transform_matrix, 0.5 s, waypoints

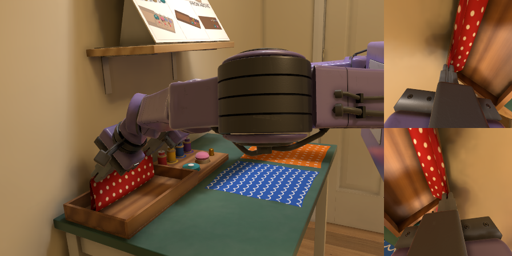R 667 1 104, 71 -12 -69, 68 -11 72, 2. L 699 187 103, 71 -12 -69, -68 11 -72, 2. Base. Camera 252 758 373, 34 -91 -24, -94 -34 -5
right matrix: 0.164 0.683 0.712 0.667 0.987 -0.113 -0.118 0.001 0.000 0.721 -0.693 0.104; gripper: 0.002
left matrix: -0.164 -0.684 0.711 0.699 -0.987 0.111 -0.121 0.187 0.004 -0.721 -0.693 0.103; gripper: 0.002
base: 0.000 0.000 0.000

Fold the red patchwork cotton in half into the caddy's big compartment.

right matrix: 0.164 0.707 0.688 0.654 0.987 -0.114 -0.117 0.002 -0.004 0.698 -0.716 0.094; gripper: 0.000
left matrix: -0.163 -0.706 0.689 0.686 -0.987 0.116 -0.115 0.189 0.001 -0.699 -0.715 0.093; gripper: 0.000
